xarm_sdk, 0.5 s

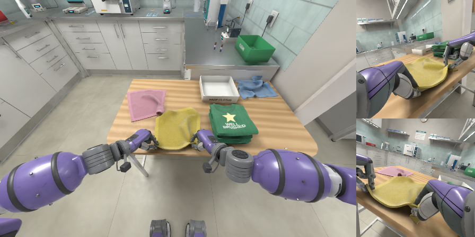R 402 -68 825, 21 39 -90, 96 10 27, 0, tips 14 40 123, 16 55 124, 7 45 63, -10 43 56. L 396 98 824, 11 -47 -88, -92 30 -27, 0, tips 14 -39 125, 17 -53 126, 6 -45 63, -10 -43 56. Base. Head 0 52. Camera 161 0 1308, 62 0 -78, 0 -100 0
right.set_servo_cartesian([402.1, -67.6, 825.1, 163.3, -20.8, 102.3])
right.set_gripper_position(0)
right.move_thumb(14.2, 40.0, 122.5)
right.move_index(16.4, 55.3, 123.9)
right.move_middle(6.5, 45.0, 63.2)
right.move_ring(-10.1, 42.7, 55.8)
left.set_servo_cartesian([396.5, 97.7, 824.0, -163.1, -23.3, -114.7])
left.set_gripper_position(0)
left.move_thumb(14.2, -38.5, 125.2)
left.move_index(16.8, -52.6, 126.0)
left.move_middle(6.3, -44.8, 62.9)
left.move_ring(-10.1, -43.4, 55.5)
base.move(0.0, 0.0, 0.0)
head.move(-0.1, 51.7)

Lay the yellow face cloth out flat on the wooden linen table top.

right.set_servo_cartesian([396.3, -67.4, 825.2, 163.3, -20.7, 102.3])
right.set_gripper_position(97)
right.move_thumb(15.1, 29.7, 124.0)
right.move_index(14.7, 63.8, 125.5)
right.move_middle(6.6, 43.7, 72.2)
right.move_ring(-10.1, 40.5, 65.8)
left.set_servo_cartesian([396.5, 97.7, 824.1, -163.1, -23.3, -114.7])
left.set_gripper_position(5)
left.move_thumb(17.3, -63.1, 115.5)
left.move_index(20.5, -29.9, 116.3)
left.move_middle(6.3, -44.6, 62.7)
left.move_ring(-10.1, -43.5, 55.6)
base.move(-0.1, -0.2, 0.0)
